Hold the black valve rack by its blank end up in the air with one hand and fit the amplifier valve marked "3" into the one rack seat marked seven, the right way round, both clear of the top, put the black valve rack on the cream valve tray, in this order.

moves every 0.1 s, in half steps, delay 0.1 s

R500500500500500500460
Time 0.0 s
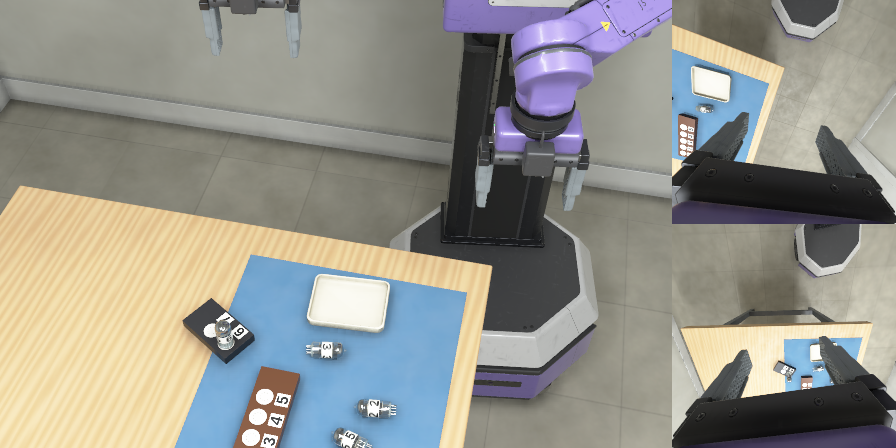C549 R469682487500600500600500492094e448667558 L553701434500600500600500492094e617648489

R502506494500496500460
R504516481500488500460
R510534460498474499476
R514556435497460498500
R518572416497446498500
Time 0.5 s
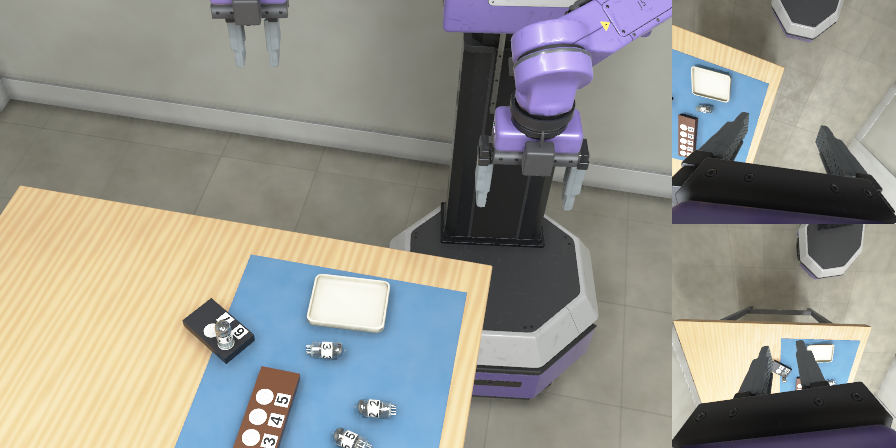C549 R470685484500600500600500500034e448667556 L553701434500600500600500492094e617648489

R522582404495438496500
R524586398495436496500
R522588397492434497500
R522588397492434497500
R522590397492434497500
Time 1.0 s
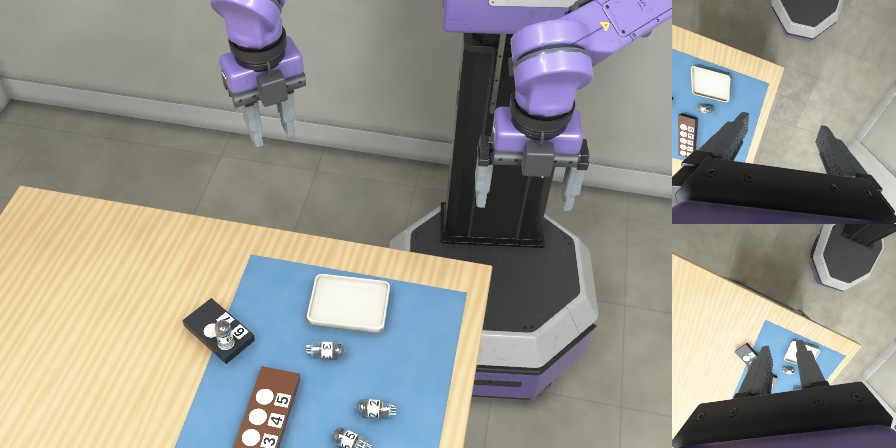C549 R474702464503600499590497543034e451663545 L553701434500600500600500492094e617648489

R524590398492434497500
R524590398492434497500e532514414
R524588398494434498500e538526409
R524588398495436496500
R524588398495436496500
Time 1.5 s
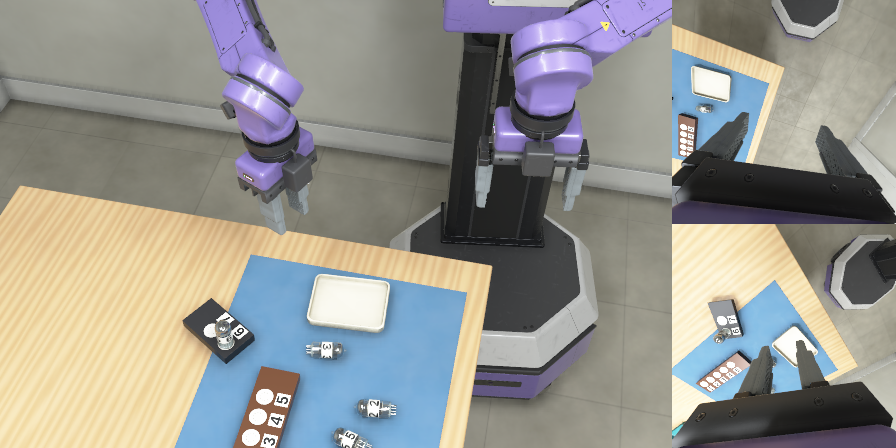C549 R479721442506600499561497579034e457663527 L553701434500600500600500492094e617648489

R523590400494436495500
R524588401492436497500
R522584404492438497500
R520572417494446498500
R515556436496458499500
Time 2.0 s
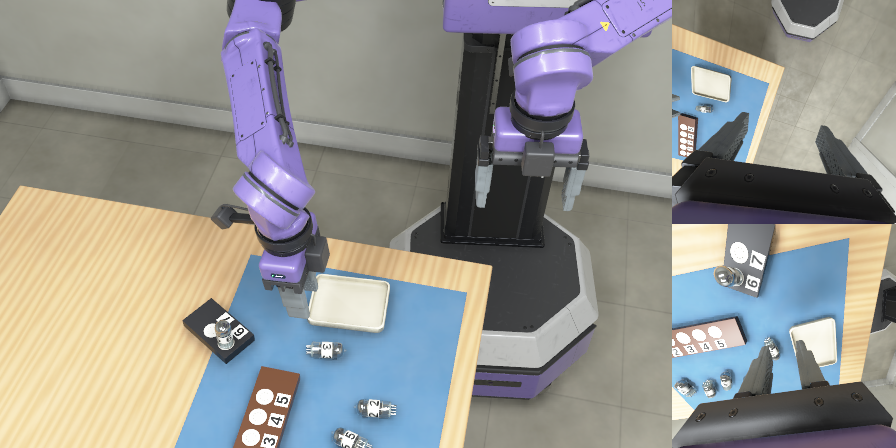C549 R484739422510599500519498598034e471672507 L553701434500600500600500492094e617648489

R510534460496474499500
R504516481
hold
R501500498
hold
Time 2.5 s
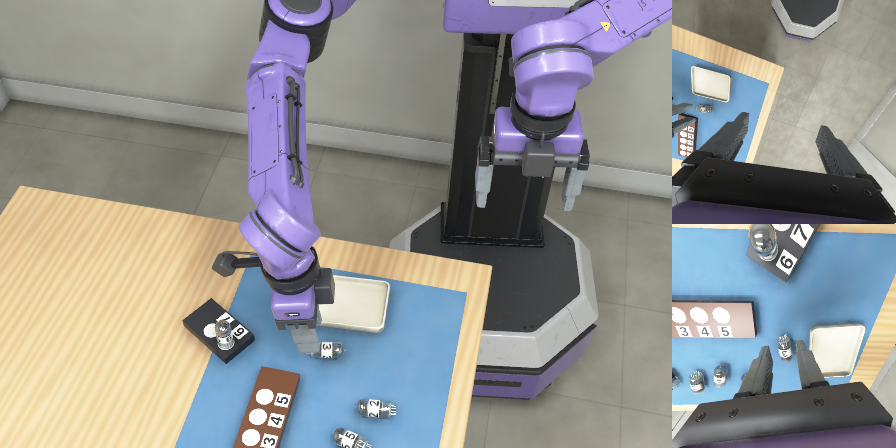C549 R485745415511599500504500600034e482678498 L553701434500600500600500492094e617648489

hold
hold
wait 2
R500506500
R500516500
R503530500
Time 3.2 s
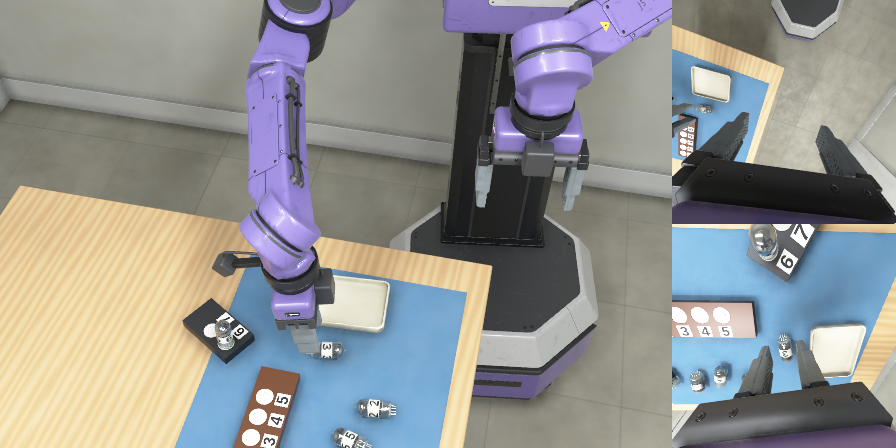C549 R485745415511599500504500600034e482678498 L553701434500600500600500492094e617648489

R503540500
R503542500499502502500
R503540500
R503530500
R503522500500500500500
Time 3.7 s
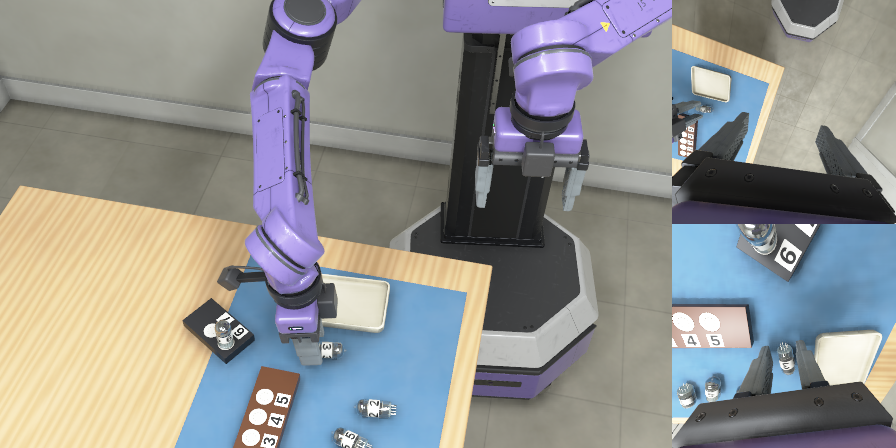C549 R486753415510599499505500600034e483682498 L553701434500600500600500492094e617648489

hold
hold
hold
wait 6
R500500500500500500466
hold
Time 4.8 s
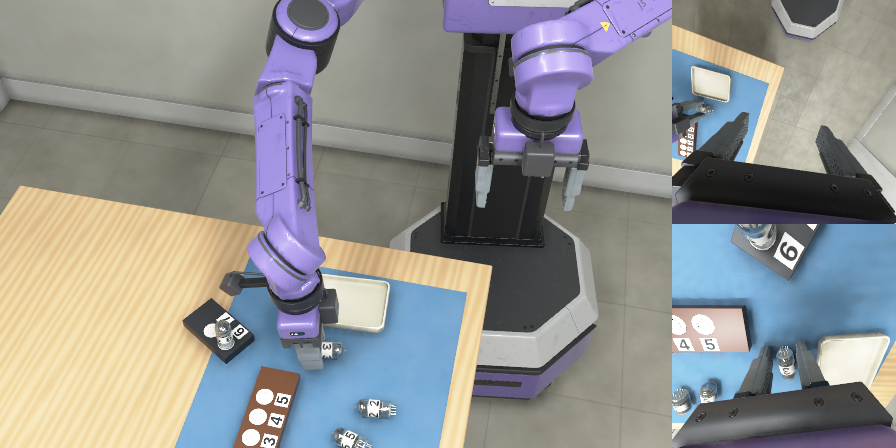C549 R486755415510599499505500600034e484683497 L553701434500600500600500492094e617648489

hold
hold
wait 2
R502490501 L494502498496504505460
R502476501e490494507 L485504496493512512460
R508450506503496500500 L468508493488522523467
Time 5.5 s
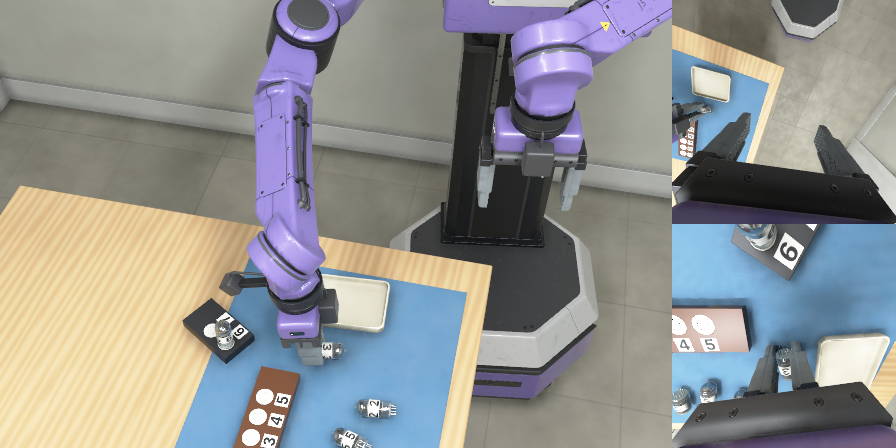C549 R486755415510599499505500600021e484683497 L553701434500600500600500491074e617648489

R517428510507490498500 L453512490480532533500
R533408520514480495500 L442516487477538540500
R546398529522472494500 L437516488474542545500
R558392536526466492500 L435514486474544548500
R561390538529464492500 L432512487473544550500
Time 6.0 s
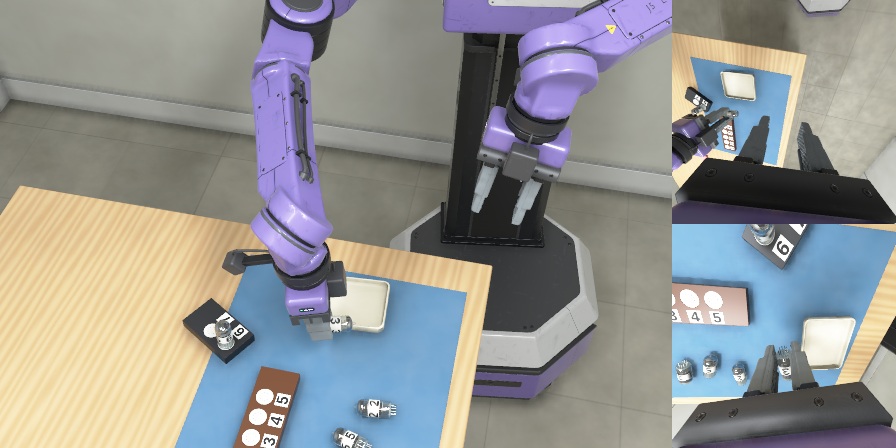C549 R490740417512599506496494600021e483677498 L544704432477597490593519469041e625647487

R561394538529464492500 L432512487473544550500e544550471
R555402536526466492500 L433512490471544548500e538562469
R543424530521472496500 L434512491472544547500
R530446520515480496500 L434512491474544548500
L435512494474544548500
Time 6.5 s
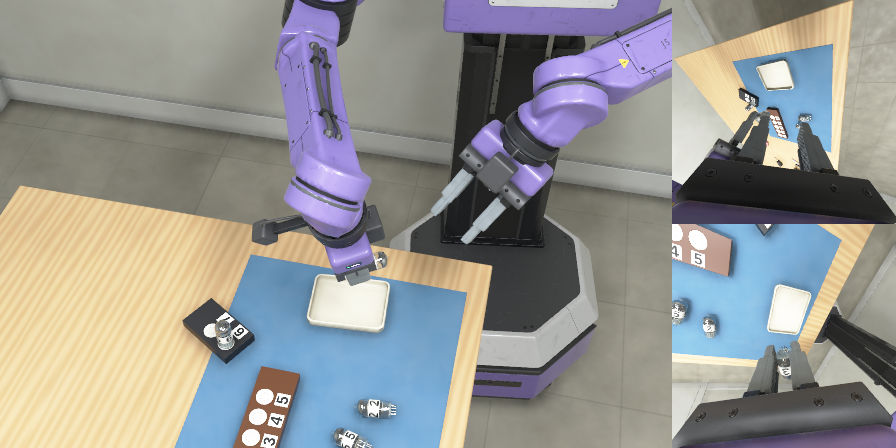C549 R501721424513596525473479594021e492669494 L531706430445582485571537440041e633657481

R506488505 L440512493476540545500
L455510494480532537500
L468506496485522526500
L481502498491512516500
hold
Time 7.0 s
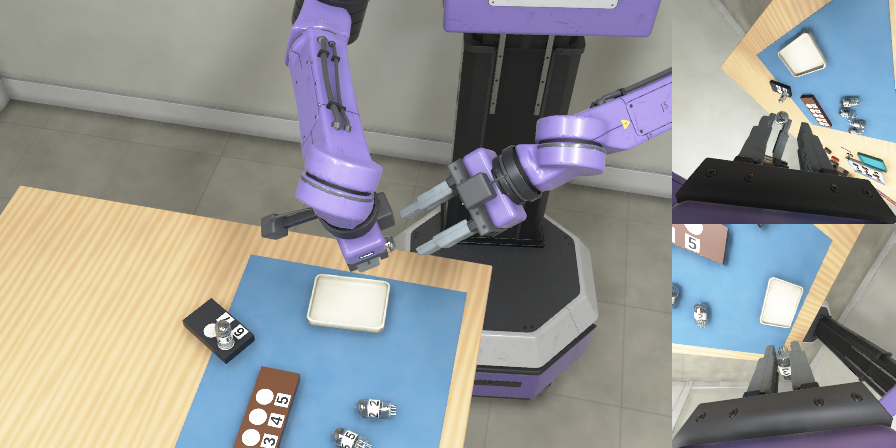C549 R504716426512594531467474591021e495668493 L519708429420560493538541417041e633674478

L497500500
hold
hold
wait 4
L496504499
L488508499
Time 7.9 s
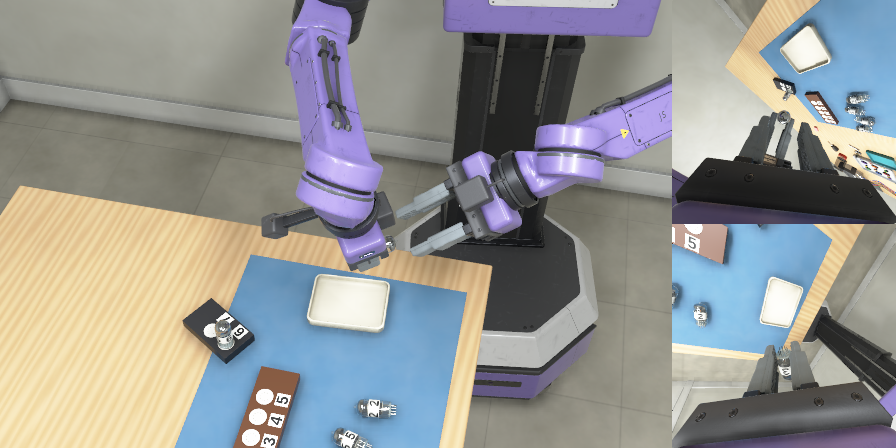C549 R504716426512594531467474591021e495668493 L517709428417556494533541415041e633676478

L477516500
L467520500497500500500
L464522501
L466522499
L476518499
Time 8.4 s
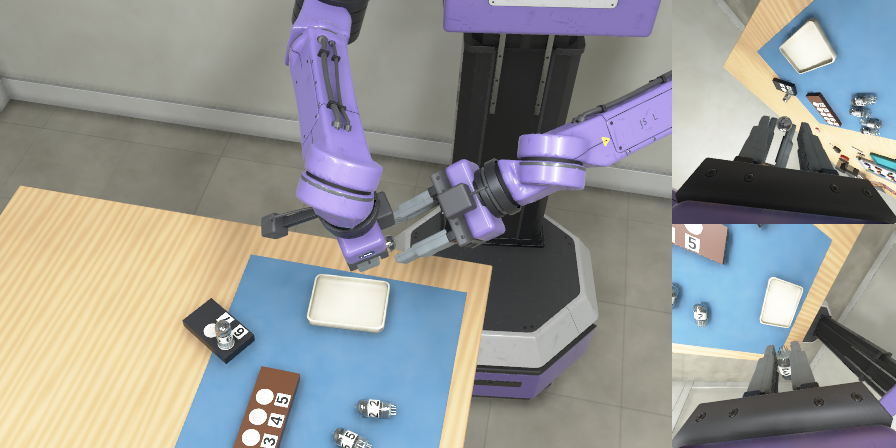C549 R504716426512594531467474591021e495668493 L512712428417556494533540414041e628678479

L483512500
hold
hold
hold
L500500500500500500460
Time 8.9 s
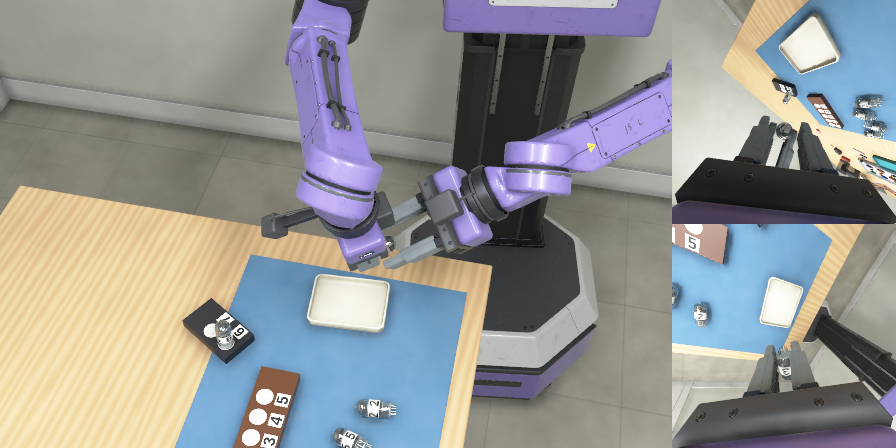C549 R504716426512594531467474591021e495668493 L509714428417555494533540414041e623680480

hold
hold
hold
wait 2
R502500501500500500515
hold
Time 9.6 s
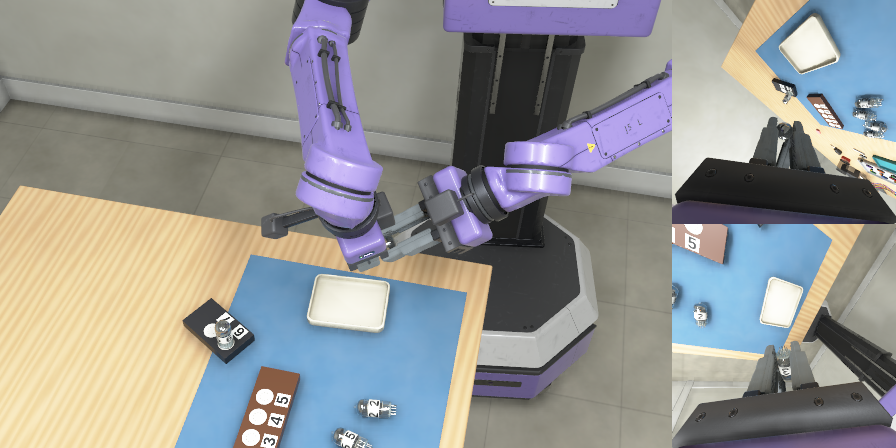C549 R504716426512594531467474591025e495668493 L509714428417555494533540414021e623680480

hold
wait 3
R497492498500500500536
R494484495498504499500
R476484495495514496500 L500500500502500501500
R456492495492526494500 L500500500504496501500
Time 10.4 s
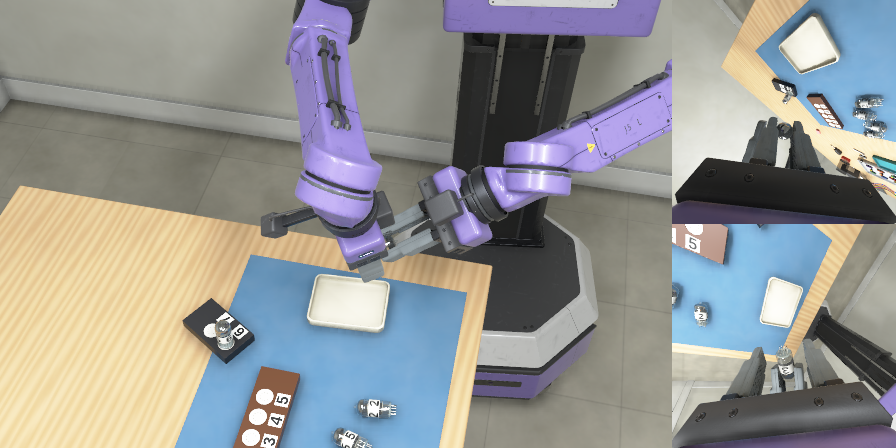C549 R504715426513594531467475591068e495667493 L509714428417555494533540414021e623680480

R427512500489542492500e424510535 L499498504514490501500
R408530503484554488500 L500498507524482501500
R395544506482562487500 L501496508537472500500
R390546507481566486500 L502496511547464500500e514482498
R391548508479566484500 L505496514552460501500e512474497
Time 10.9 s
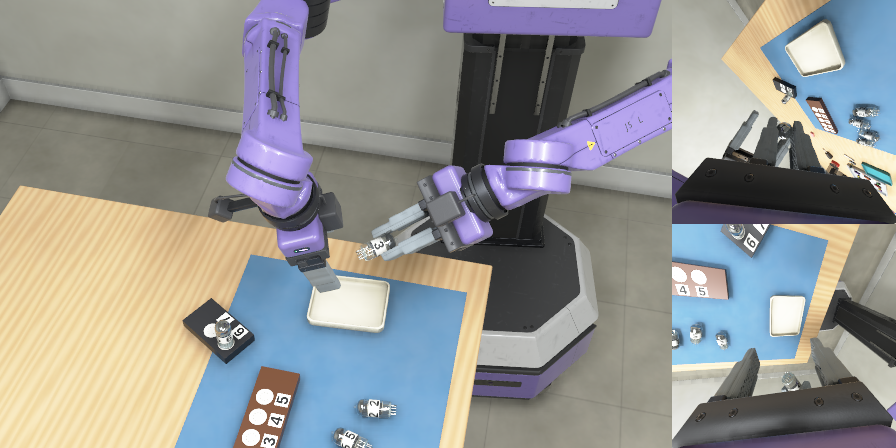C549 R492717426524595520490482598072e480669500 L509714428417555493538548421021e624678480

R390548507479568484500 L506496512553460502500e511474498
R388546506479568484500 L506496512553460502500e510468500
R385546506481568486500 L503496512552462501500e506470502
R388546506481564486500 L502496511544468501500
R394544505481560488500 L502496507533476500500
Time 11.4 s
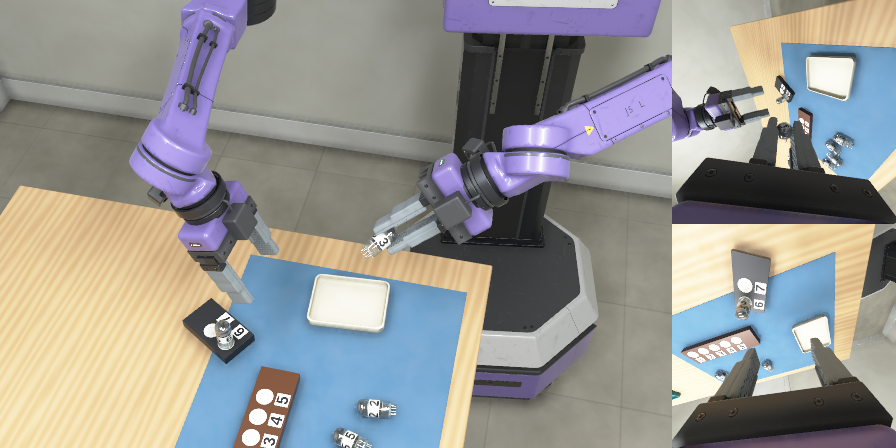C549 R466728427538592488541495591072e463674516 L510713431419558491556573461021e626673480

R414534505484550491500 L502498504520486500500
R436524505488538493500
R464512501 L502500501
R484506501
hold
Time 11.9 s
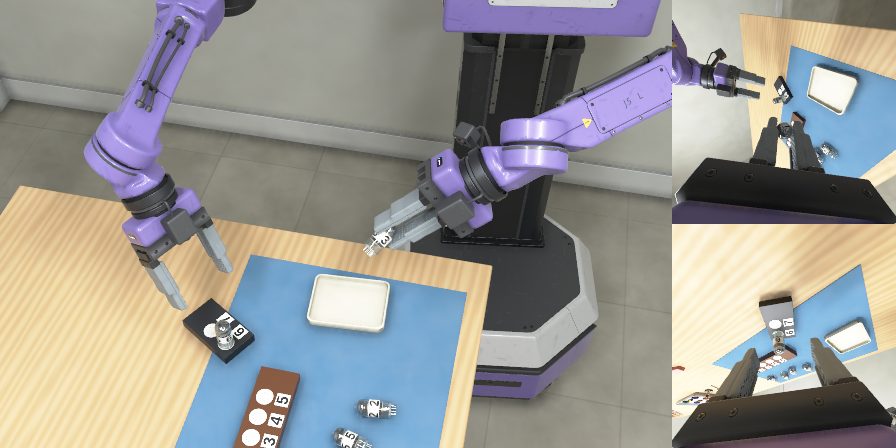C549 R449735428536587466569500572072e456678526 L510713432420559491559578479021e626670480

hold
hold
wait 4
R501508498
R500520500
R502540501
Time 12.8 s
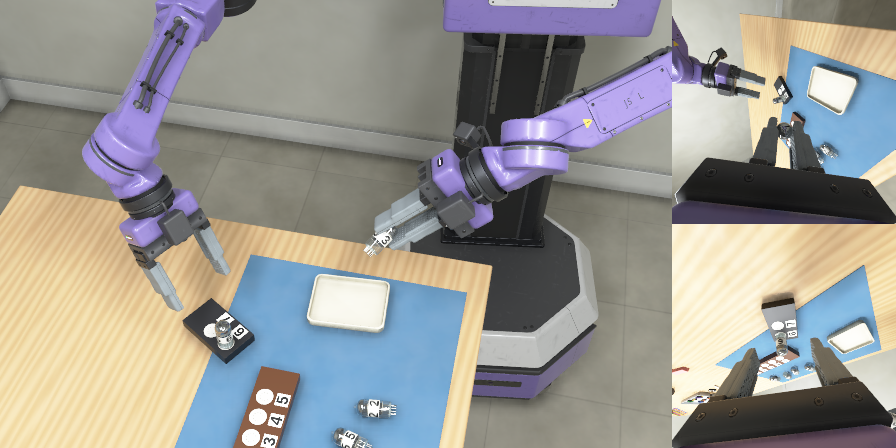C549 R449736428536587465569500572072e456678526 L510713432420559491559578479021e626670480

R500556500501502498500
R500566500
R500568500
R502560501
R502548501e505526494
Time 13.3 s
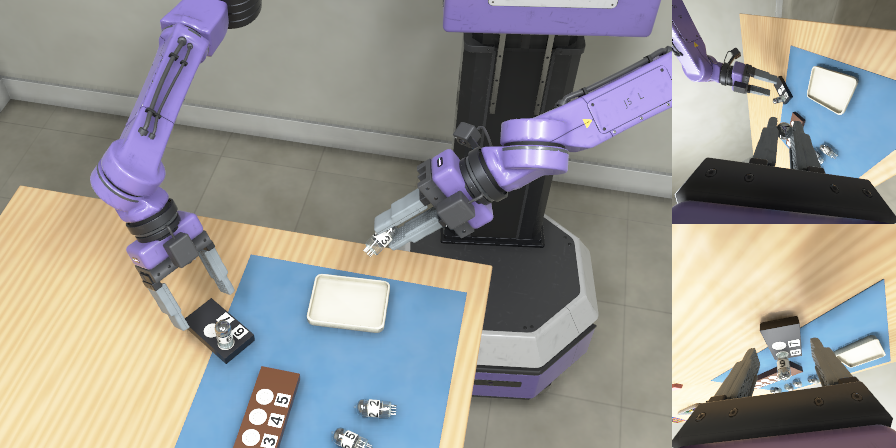C549 R449748428536586465570499572072e457682524 L510713432420559491559578479021e626670480

R499534502
R499522502
R500512500
hold
hold
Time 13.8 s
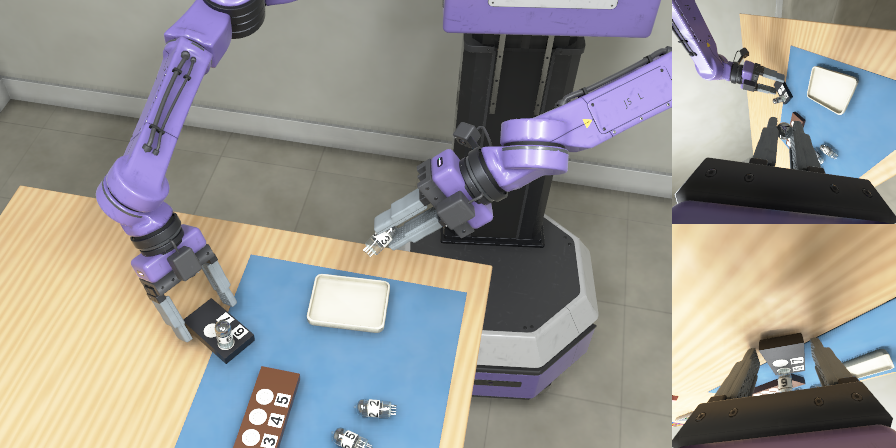C549 R449754428536586465570499571072e458685523 L510713432420559491559578479021e626670480

hold
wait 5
R500500500500500500460
R500500500500500500460
R500500500500500500460
R500500500500500500490
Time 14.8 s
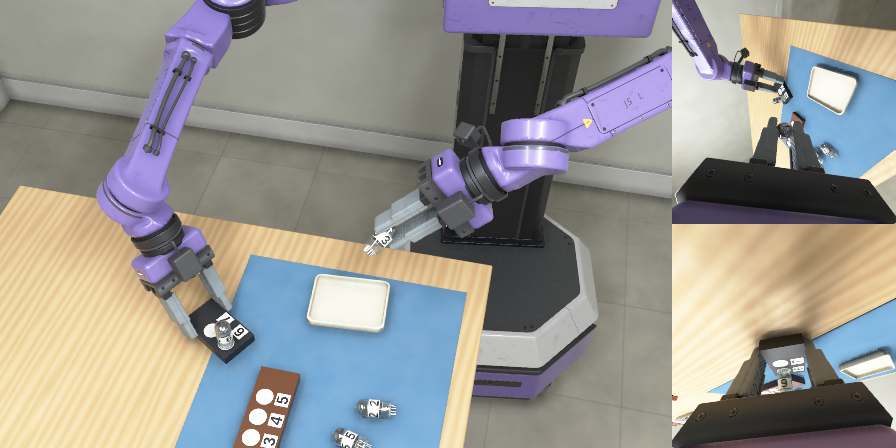C549 R449754428536586465570499571053e458685523 L510713432420559491559578479021e626670480

R500500500500500500490
R500500500500500500490
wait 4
R500488500 L500500503507494500500
R504476501500498503500 L502500504514488501500
R519456502499494504500 L502498507529476502500
R539444504498488509500 L504496511539468502500
R567440508498478513500 L505496514549462502500
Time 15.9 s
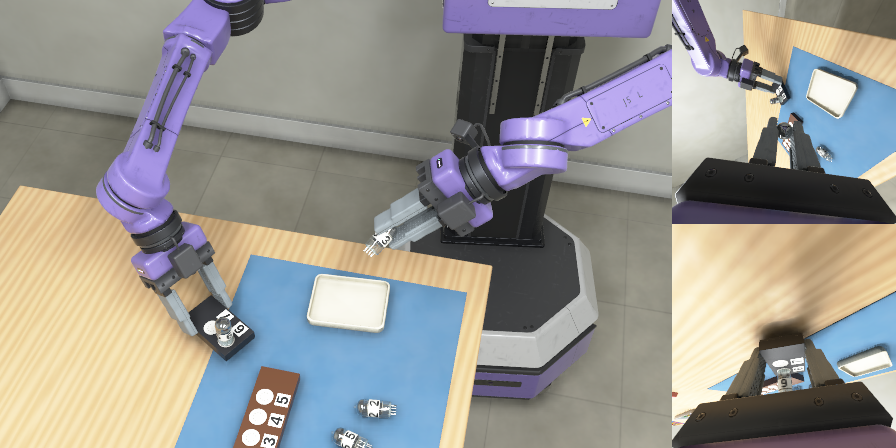C549 R449751428536587466569500572054e457684524 L510713433420559490560579488021e626669480

R594446511496468519500 L505494516553460502500
R613452512495462524500 L506496515556458502500
R623456512495460526500 L505496514557456500500
R626458512495458526500e499482502 L505496514557456500500
R628458513495458526500 L504496515557456500500
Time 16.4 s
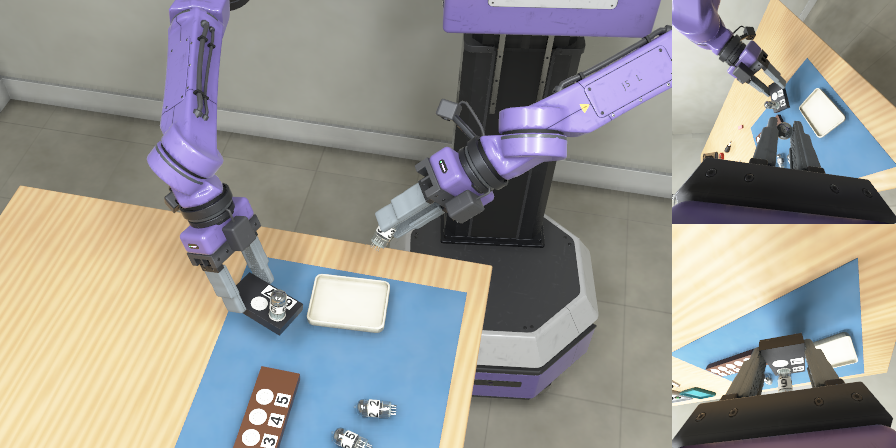C549 R468740430530591470552511585054e454677529 L511712435422562490555575536021e625661481

R626458512495458526500 L505496516556456502500
R623456512495460524500 L505496516556458502500e498478506
R611456518496466522500 L506494515556458502500e498480506
R594452525497472518500 L506496515556458502500e497480508
R569452534 L504496515552460501500e496480509
